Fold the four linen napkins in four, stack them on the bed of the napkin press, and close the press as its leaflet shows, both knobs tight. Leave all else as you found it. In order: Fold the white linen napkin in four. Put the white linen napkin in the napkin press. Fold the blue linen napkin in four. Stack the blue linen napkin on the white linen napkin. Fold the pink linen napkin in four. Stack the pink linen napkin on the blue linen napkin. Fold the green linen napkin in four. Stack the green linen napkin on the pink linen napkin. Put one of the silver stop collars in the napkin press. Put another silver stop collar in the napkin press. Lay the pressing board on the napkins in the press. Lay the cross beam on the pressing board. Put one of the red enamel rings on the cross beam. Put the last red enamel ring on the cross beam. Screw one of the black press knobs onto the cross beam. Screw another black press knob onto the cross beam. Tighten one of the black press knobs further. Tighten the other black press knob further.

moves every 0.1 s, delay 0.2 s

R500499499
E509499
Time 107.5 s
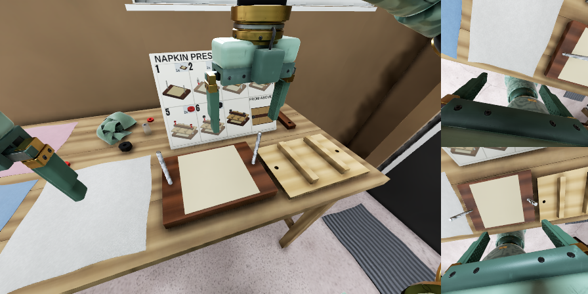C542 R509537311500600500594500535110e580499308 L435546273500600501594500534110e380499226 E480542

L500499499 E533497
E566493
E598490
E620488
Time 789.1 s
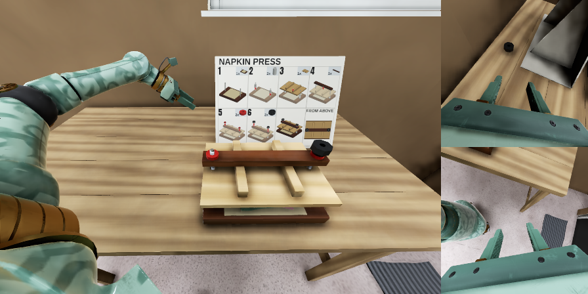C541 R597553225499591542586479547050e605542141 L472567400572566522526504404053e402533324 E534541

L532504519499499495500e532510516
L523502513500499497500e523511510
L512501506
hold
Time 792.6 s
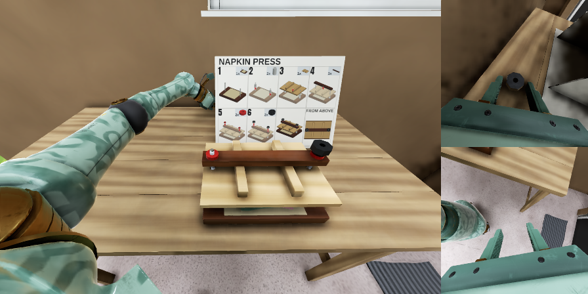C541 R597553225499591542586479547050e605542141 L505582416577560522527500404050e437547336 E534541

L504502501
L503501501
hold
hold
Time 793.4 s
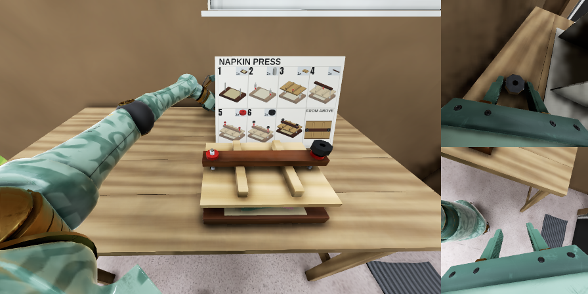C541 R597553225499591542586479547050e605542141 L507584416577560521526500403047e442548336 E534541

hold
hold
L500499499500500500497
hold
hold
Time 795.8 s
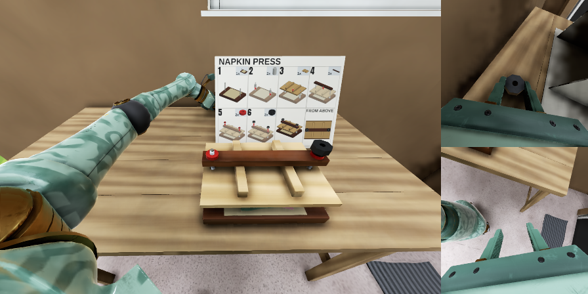C541 R597553225499591542586479547050e605542141 L505582416577560521526500404036e439548336 E534541

L474478492
L470475491
L468476489
L468480487500501500500
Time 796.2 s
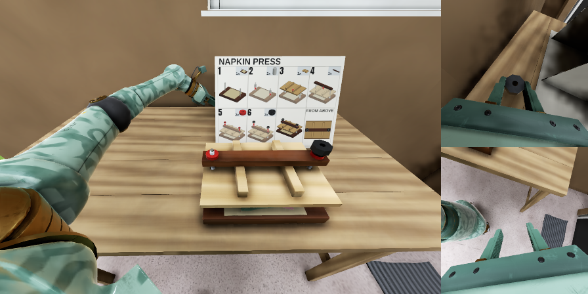C541 R597553225499591542586479547050e605542141 L493572413577560522527500404036e423544334 E534541

L467484483500502500500
L467487478500503500500
L467489473500504500500
L469489469499504500500
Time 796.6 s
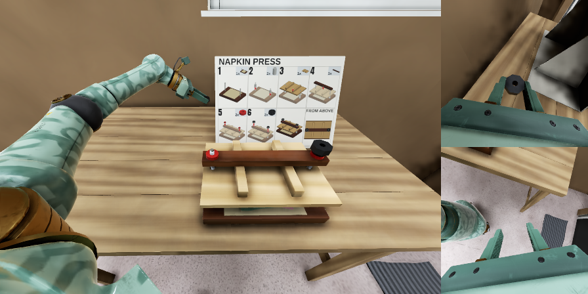C541 R597553225499591542586479547050e605542141 L479565405577560520525501403036e408542328 E534541

L475489468499503499500
L482490468500504499500
L491488468500505500500
L498488468499506500500
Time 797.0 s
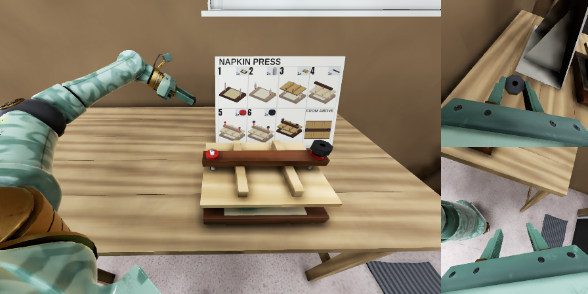C541 R597553225499591542586479547050e605542141 L467560392578560517520501402036e393540318 E534541

L502487467499507500500
L504485465500507500500
L505484462500507500500
L505485461499508500500
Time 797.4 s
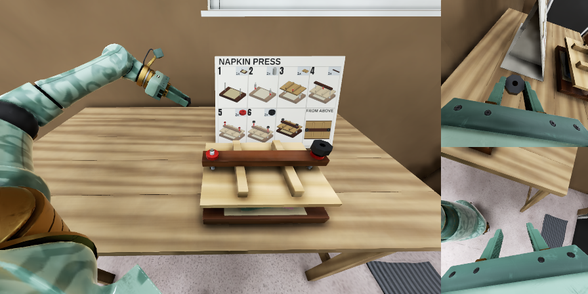C541 R597553225499591542586479547050e605542141 L467555377579560510512501401036e387538311 E534541

L505486461499508499500
L505487461500508499500
L505489460500508500500
L505492461500508500500
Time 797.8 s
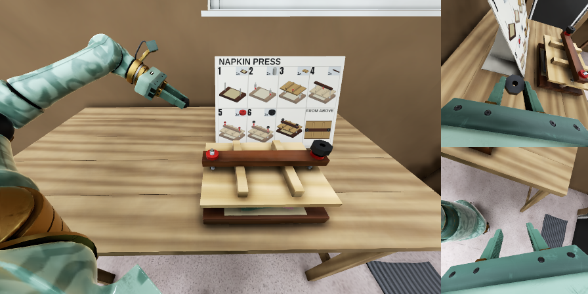C541 R597553225499591542586479547050e605542141 L469549362580560502502500400036e383536307 E534541

L505495462499507500500e492501490
L507498463499507500500
L510499465500508499500
L514499466500507499500
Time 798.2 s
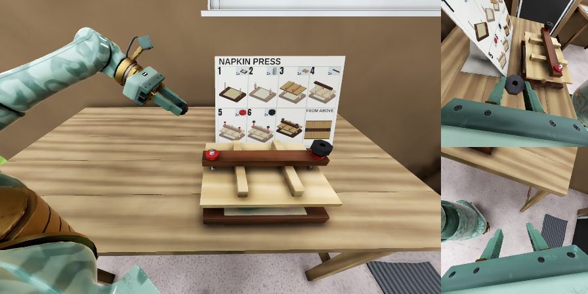C541 R597553225499591542586479547050e605542141 L471546345579561494492500400036e379535301 E534541

L517499466499507500500
L520499466500507500500
L522499468500507500500
L524499468500507500500
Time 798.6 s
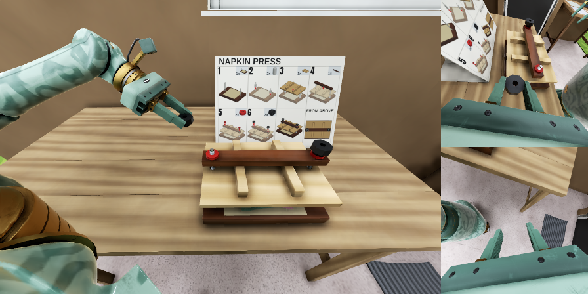C541 R597553225499591542586479547050e605542141 L479546328578560484480501402036e378535299 E534541

L526500468500506500500
L526499469499506499500
L521499476499505499500
L515500483500504500500
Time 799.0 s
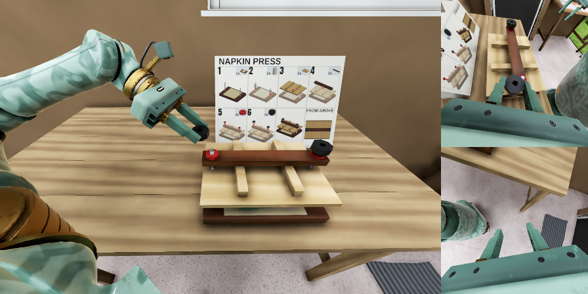C541 R597553225499591542586479547050e605542141 L490546316576561478472501404036e381535305 E534541

L508499491
L502499497
hold
hold
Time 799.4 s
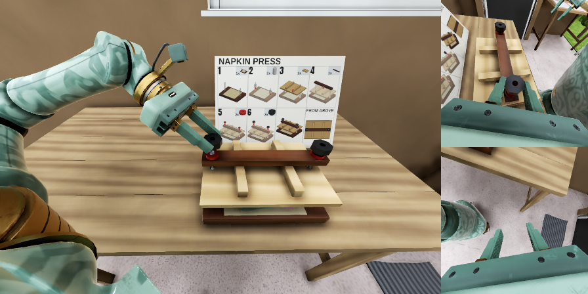C541 R597553225499591542586479547050e605542141 L495546310575560474467500406036e386536311 E534541

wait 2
L499500500
L499501500
L499502500
L498502500
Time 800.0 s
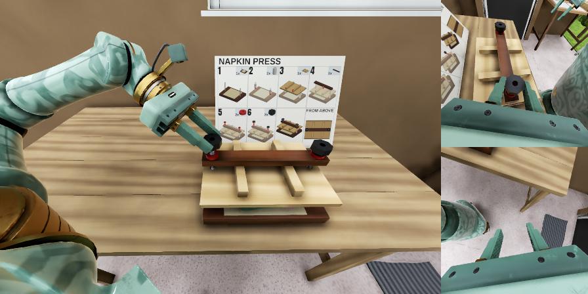C541 R597553225499591542586479547050e605542141 L495547310575560474467500406036e386536310 E534541

L499502500
L500502500
L500502500
L499502500
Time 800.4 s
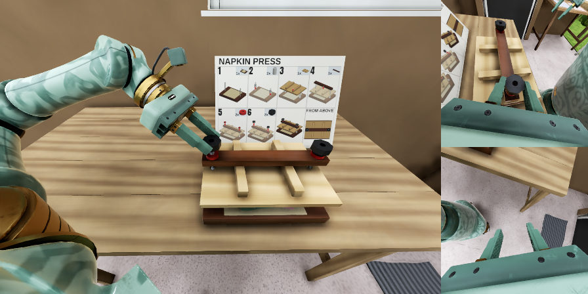C541 R597553225499591542586479547050e605542141 L495548310575560474467500406036e385536310 E534541

L499502499
L500502499
L500502500
L500502500
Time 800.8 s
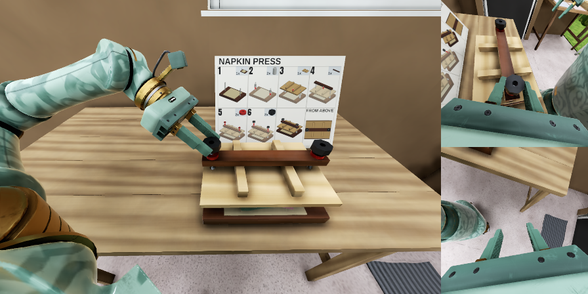C541 R597553225499591542586479547050e605542141 L495549310575560474467500406036e385536309 E534541

L500502500
L500499500
hold
hold
hold
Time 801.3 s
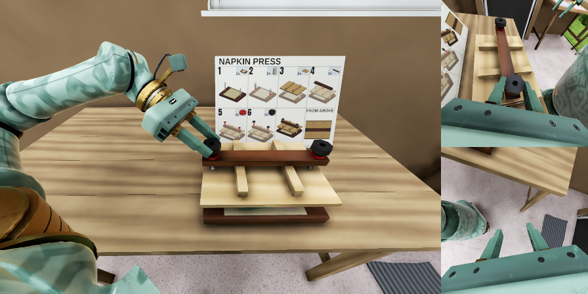C541 R597553225499591542586479547050e605542141 L495550310575560474467500406036e385536309 E534541

hold
hold
L500499500500500500522
hold
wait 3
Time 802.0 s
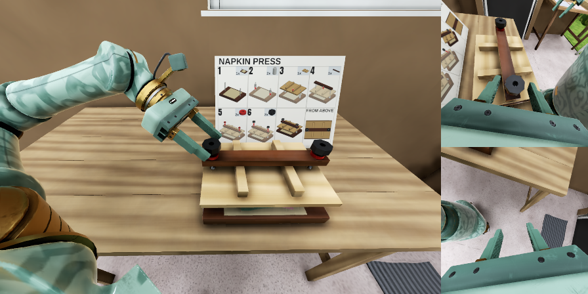C541 R597553225499591542586479547050e605542141 L495549310575560474467500406058e385536309 E534541

L500500499
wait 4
L499499500499498502500
L499499500498495504500
L499500500498491507500
L499500500497489510500
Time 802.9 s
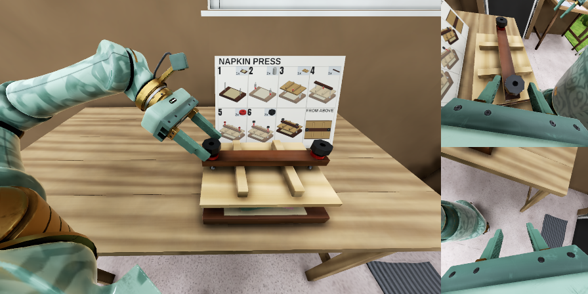C541 R597553225499591542586479547050e605542141 L495549310574562476471498404058e385536310 E534541

L499500499497488511500
L499500499497488511500
L499499500497488510500
L499499500496488510500
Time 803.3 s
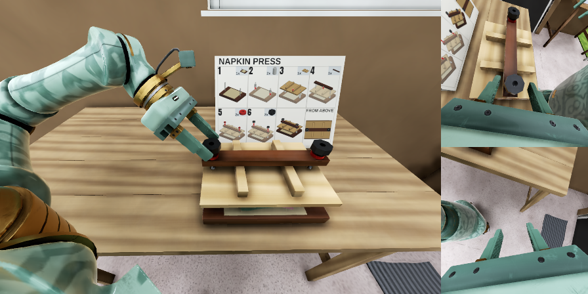C541 R597553225499591542586479547050e605542141 L494550310567573485489490401058e389535314 E534541

L499500500496488511500
L499500500497488511500
L499499500497488511500
L499499500496488510500
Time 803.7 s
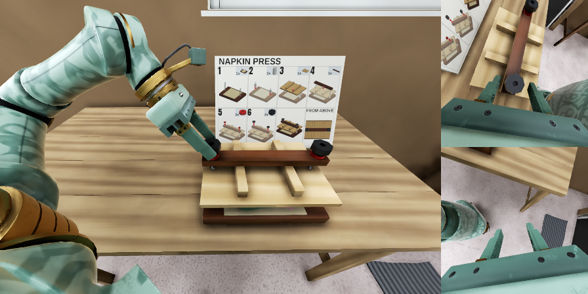C541 R597553225499591542586479547050e605542141 L494549310557582493510484402058e396533320 E534541

L499500500496488510500
L499500499497488511500
L499499499497487510500
L500500499497486508500
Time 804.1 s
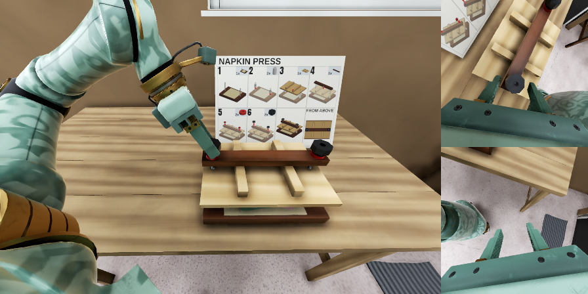C541 R597553225499591542586479547050e605542141 L494549310544590497531482407058e404529325 E534541

L499500500497485507500
L499500500497485507500
L499500500497486507500
L500500499497486507500
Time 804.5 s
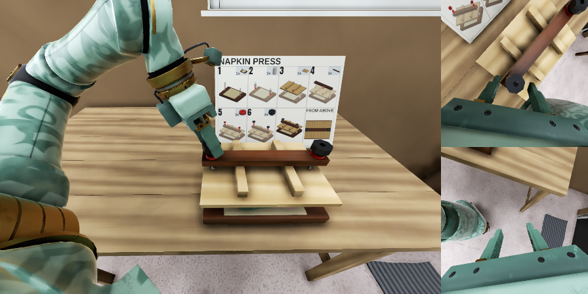C541 R597553225499591542586479547050e605542141 L494549310533594501553483417058e410524327 E534541

L500499499498486507500
L499499500498486508500
L499500500497486507500
L500500500497485507500
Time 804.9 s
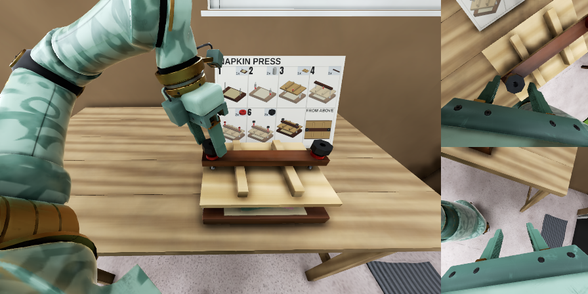C541 R597553225499591542586479547050e605542141 L493549310523597503569486429058e414520328 E534541

L499500500497485507500
L500500499497486507500
L500500499498486508500
L499500499498487507500
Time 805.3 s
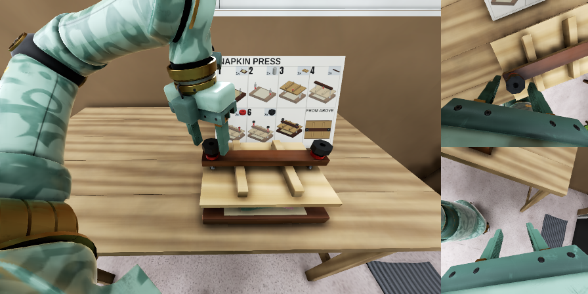C541 R597553225499591542586479547050e605542141 L493550310510599502586492450058e420513328 E534541

L499499500498489505500
L499499500498492504500
L500500500499496502500
hold
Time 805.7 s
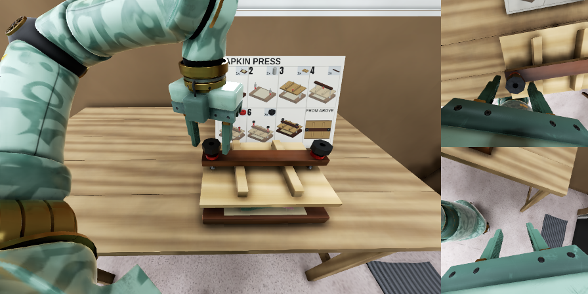C541 R597553225499591542586479547050e605542141 L493550310501600500594499466058e424509328 E534541

hold
hold
L500499499500499500494
L500500499500499500488
L500500499500499501500
